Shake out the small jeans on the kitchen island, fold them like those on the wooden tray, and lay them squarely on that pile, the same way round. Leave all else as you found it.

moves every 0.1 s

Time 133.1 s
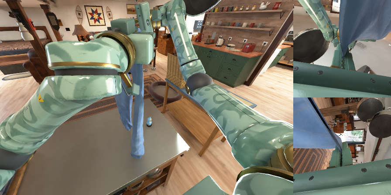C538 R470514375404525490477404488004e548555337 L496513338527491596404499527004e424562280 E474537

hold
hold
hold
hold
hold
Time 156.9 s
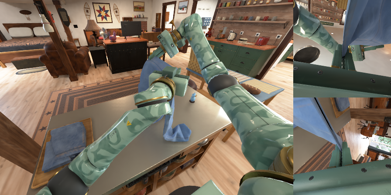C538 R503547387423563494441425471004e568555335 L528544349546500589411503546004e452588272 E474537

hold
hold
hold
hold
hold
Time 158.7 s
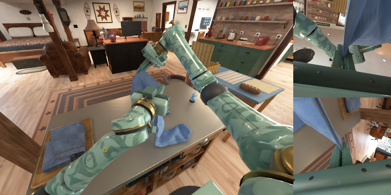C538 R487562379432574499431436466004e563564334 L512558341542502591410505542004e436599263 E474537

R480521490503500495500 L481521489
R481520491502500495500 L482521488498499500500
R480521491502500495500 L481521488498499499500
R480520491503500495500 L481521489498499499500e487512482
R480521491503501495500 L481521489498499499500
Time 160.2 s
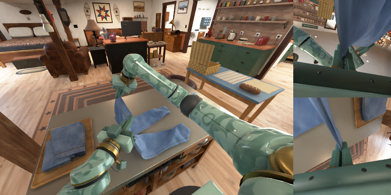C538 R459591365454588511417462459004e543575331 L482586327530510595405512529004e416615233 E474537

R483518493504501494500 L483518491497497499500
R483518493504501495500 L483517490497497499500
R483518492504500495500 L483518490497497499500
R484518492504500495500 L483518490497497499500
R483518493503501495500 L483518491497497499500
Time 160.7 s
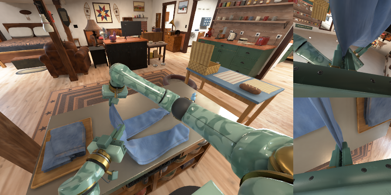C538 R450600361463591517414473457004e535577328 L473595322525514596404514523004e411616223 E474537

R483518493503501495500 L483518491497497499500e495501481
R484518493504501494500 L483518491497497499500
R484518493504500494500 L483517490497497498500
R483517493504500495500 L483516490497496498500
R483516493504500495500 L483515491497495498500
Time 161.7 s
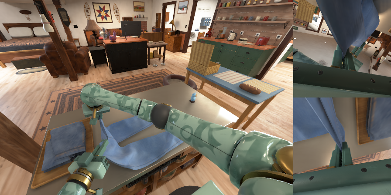C538 R433617352481594528410495456004e514576319 L455609314513522597403521508004e406615204 E474537

R484515493504500495500 L483514490497495497500
R484515493504500495500 L483513491497496498500
R485514493504500495500 L485513491497496498500
R490509497503500497500 L490509494
R496504499
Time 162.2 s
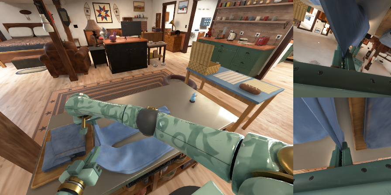C538 R426623349489593534410505456004e502573311 L447614310507525597403525501004e404614197 E474537

L501502499499499500500
hold
R501501501
L500502498
hold
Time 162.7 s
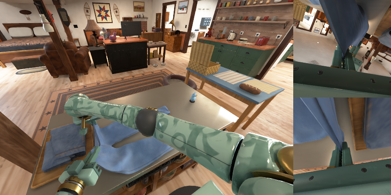C538 R426624349489593534410505456004e502574311 L446614310507525597403524500004e405614197 E474537

R500502501
R500506501e498506498 L501507499499500499500e495502503
R500514501e498517498 L501515499e491507506
R501523502e498526499 L501523499e489513506
R501529502e499529500 L500529499e491516505
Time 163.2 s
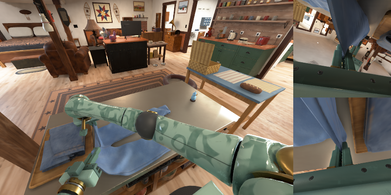C538 R426624348489594534410505456004e502577309 L447615309507526596403525500004e403614198 E474537

R500526502e499527501 L501526499e493517504
R500521501e499525503 L501522499e494518504
R501519501e499524503 L501521498e494518505
R501520502e500524503 L501521498e494518504
R501520502e499524503 L501520499e494518504
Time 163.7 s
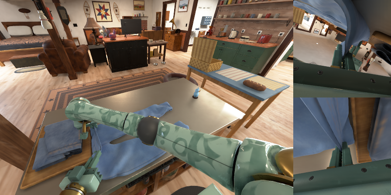C538 R427626345489594533411505456004e503581307 L448617307507526596403525500004e401612196 E474537

R501517502e499525503 L501518499e494518505
R501510502e499522504 L501511499e493516506
R501504501e499512502 Le495509505
Re499502501
hold
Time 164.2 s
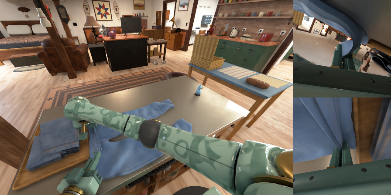C538 R428623343489594534411505456004e504583306 L449614304507526596403525500004e401611196 E474537

hold
hold
hold
E505511
E515530
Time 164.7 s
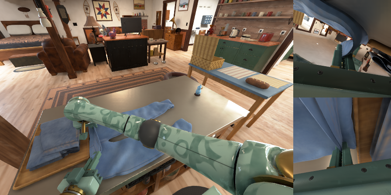C538 R429623343489593534410505456004e505582306 L449614305507526596403525500004e400611196 E474538

E523547
E523547
hold
hold
hold
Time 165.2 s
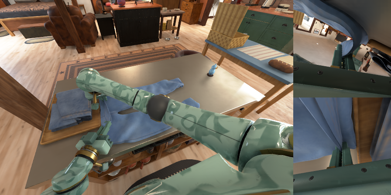C549 R439620351492593535407505464004e511579306 L456611310516526595404525509004e398607207 E480548

hold
hold
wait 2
R499493501 L498496497
R497485500 L496491497
R496481499 L495488497
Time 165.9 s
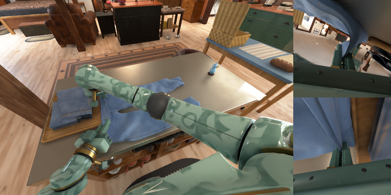C549 R439618351492593535407505465004e511578306 L456609310516526595404525510004e396606207 E480549

R496481499 L495488496
R495480500 L495488496
R495482499 L494489496
R491488498 L491492495
R486493496 L487497494
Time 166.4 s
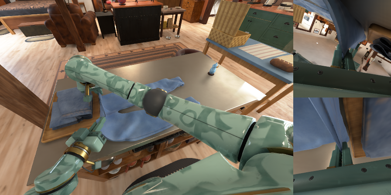C549 R436608350492593535407505465004e507573306 L452602309516526595404525509004e392603207 E480549

R483496495 L485499493
R482497494 L484500492
R482497493e485476497 L484500492
R483498494e488467501 L485501493
R491498498e493475503 L491501495
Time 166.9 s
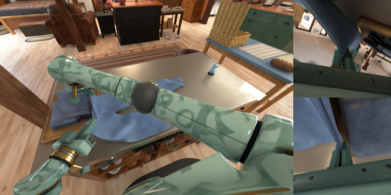C549 R427606346493593535407506465004e500562303 L444601306516526595404525510004e385595202 E480549

Re499487503
hold
hold
R500501501
hold
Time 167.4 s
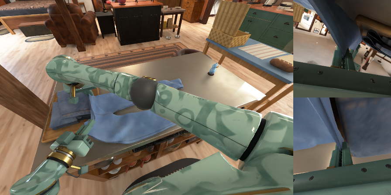C549 R426606346492593535407505465004e499560304 L443601305516525595404525510004e385595201 E480549

B500503500
B500511500
L499502498 B500521500
B500526500
B500522500
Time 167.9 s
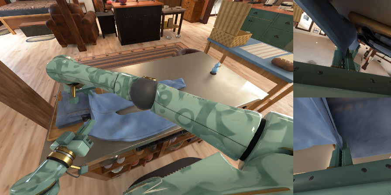C549 R426606346492593535407505465004e500560304 L443601306516525595404525510004e385594201 E480549

B500511500
hold
hold
hold
L499502498
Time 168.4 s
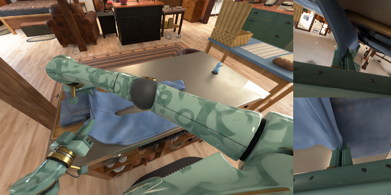C549 R426606346492593535407505465004e499559304 L443601305516525595404525509004e384594201 E480549

hold
hold
hold
hold
hold
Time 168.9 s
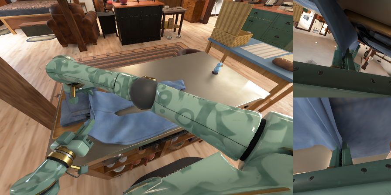C549 R426606346492593535407505465004e499559304 L443601305516525595404525510004e385594201 E480549

R500503500 L500507500500500500500
R500504500500500500535 L500512500500500500535
R500504500 L500510499
L500505499
hold
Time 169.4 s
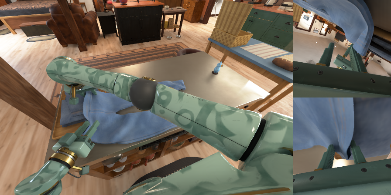C549 R426607346492593535407505465039e499560304 L443604305516525595404525510039e385595200 E480549

hold
hold
hold
R501497500e500494500 L500497499e498495502
R501489499e500484499 L500490499e498487502
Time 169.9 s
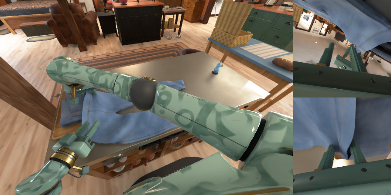C549 R426607346492593535407505465039e499560304 L443604305516525595404525510039e385595200 E480549

R500481499e500470498 L501482499e498479502
R500476498e500456499 L501477499e497475503
R500475497500499500500e501451500 L501476499e497474503
R502474499500500500500e502457499 L500477500e498475502
R502474500501500501500e502467497 L500480500e499476501
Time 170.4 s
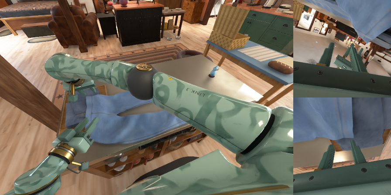C549 R425604349492593536407506465039e498550306 L442602308516525595404525510039e383594204 E480549

R501473499e502470496 L500480500e499475501
R501472498501500501500e501471496 L501480499e499475501
R501472498e501472496 L500480499e498475501
R501475499501500500500e501474496 L500481500e498476501
R500478499501500500500e500476496 L500483501e499477501
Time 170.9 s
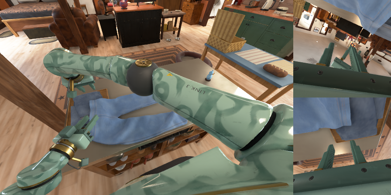C549 R424601351491592538407505465039e498548307 L441602311516525595404525509039e382593207 E480549

R500482499e499478495 L500487500e500478500
R500491499e499486496 Le500485500
hold
hold
R500500501501500500500 L500500501
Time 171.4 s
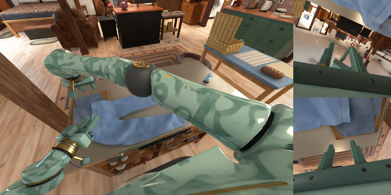C549 R424602352491592538407505465039e497549306 L440605312516525595404525509039e382593207 E480549

R500499500
hold
B500497500
B500490500
B500480500
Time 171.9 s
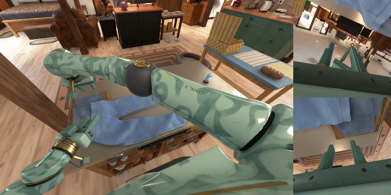C549 R424602352491592539406506465039e499549307 L441604313516525595404525509039e384593208 E480549

B500471500
B501463500
B501457500
B501450500
B501444501
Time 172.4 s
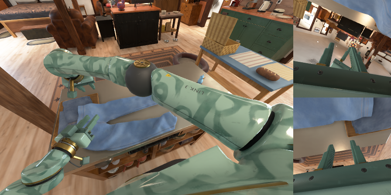C549 R424602352491592539406506465039e498549306 L441604313516525595404525510039e383593208 E480549

B501440501
B500438500
B500436500
L500501499 B501436500
B501436500
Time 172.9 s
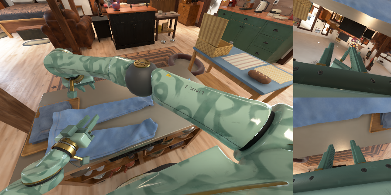C549 R424601352491592539407506465039e498549307 L440604313516525595404525509039e383593208 E480549

B501440500
B501442500
B501447500
B501453500
B500459500
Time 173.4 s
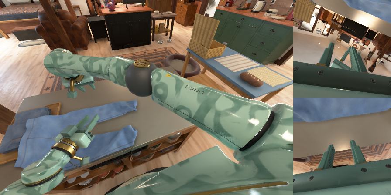C549 R424601352491592539406505465039e497549306 L440604312516525595404525509039e382593207 E480549

B500467501
B500476500
B501485500
hold
hold
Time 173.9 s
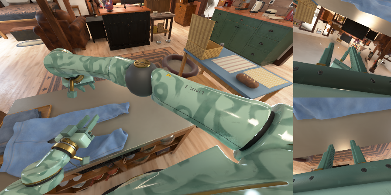C549 R424601352491592539407505465039e497549306 L440604312516525595404525509039e382593207 E480549

hold
hold
hold
hold
hold
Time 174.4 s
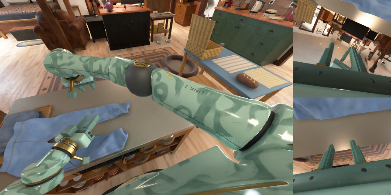C549 R424601352491592539406505465039e497549306 L440604313516525595404525509039e382593208 E480549

hold
hold
hold
R508502502499505501500 L502502501496495497500
R516504504497511502503 L503504501492489493503
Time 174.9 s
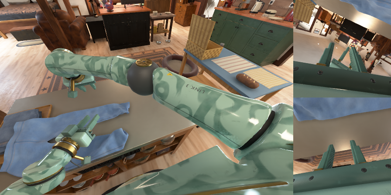C549 R426602353492592538405504470039e499549308 L441604313512528595404528504039e383594209 E480549

R520505506496513502500 L504504501491487491500
R520504505496513502500 L505505501491487491500
R519504504497514502500 L504505500490487491500
R519504505497514502504 L503505500490487492504
R520505505496513502500 L504504500490487492500
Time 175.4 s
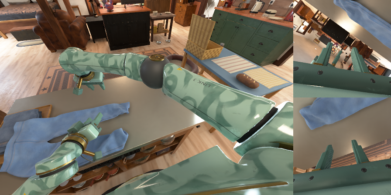C549 R436604355497594534400499494046e507550315 L443606313496544590412541476046e395606215 E480549

R520505505496513502500 L505504500490487492500
R520505505496513501500 L505505500491487492500
R519504504496514501503 L504505500491486491503
R519504505497514502500 L504505500490486491500
R519504504497513502500 L504505500490487492500
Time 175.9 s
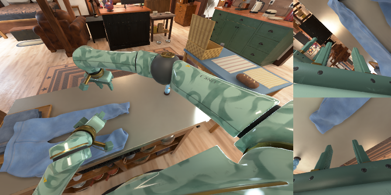C549 R446606358501596528402496518049e514551320 L445608313484560578429548449049e416616222 E480549

R519505505496513502500 L505504499491487492500
R518505504496513502504 L505504499491487492503
R519505504497513502500e515496509 L504504499491486492500
R518504504497512502500e515495508 L505505499491487492500
R512503503498508501500e508495504 L504503499494492495500e528499513
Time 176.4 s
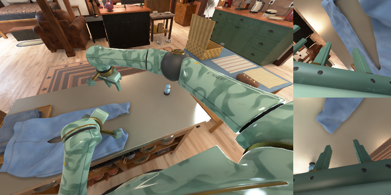C549 R455608361503597522409494540053e522551325 L448610313478574563450547427052e440620228 E480549

L502502500e501498511
R501501500499502500500 L499502500499498499500e496498510
R507502502498506501500 L502503499496494496503e517497512
R514503504498509501500 L505503499493491494500e527496514
R512503503498507501500 L506502500495494496500e508496515
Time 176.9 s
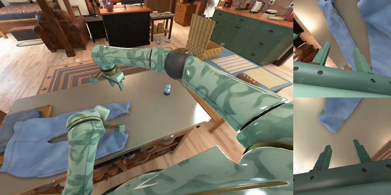C549 R459608362504598519413494549053e525551326 L449610313477580555460544420055e444619233 E480549

L502501500e484496514
Le473495513
R498500499 Le471493513
Le471491514
L502502500e472489515
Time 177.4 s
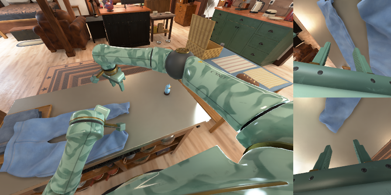C549 R460608362504598519414494550053e526551327 L449610313476580555461544419055e430616240 E480549

Le471487516
Le469484517
L500502499e468480518
Le467474520
L501502500499501499500e466469522
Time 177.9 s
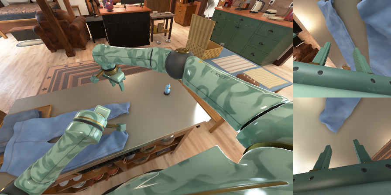C549 R460608362504598519414494550053e526551326 L449610313476580555461544419055e411606248 E480549

L501503500e467465523
Le470461524
Le473457523
Le476454523
Le481452522
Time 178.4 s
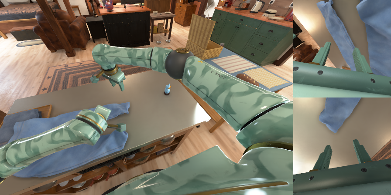C549 R460608362504598519414494550053e526550326 L449610313476580555461545419055e397586259 E480549

R500501500500500500503 L500502499499500500500e485451521
R505502501499503500500 L501503499497497498500e493461518
R512503503498508501500 L504503498493492494503
R518504504497512502500 L507503498491488492500
R519504505497513502504 L507503499490487491500
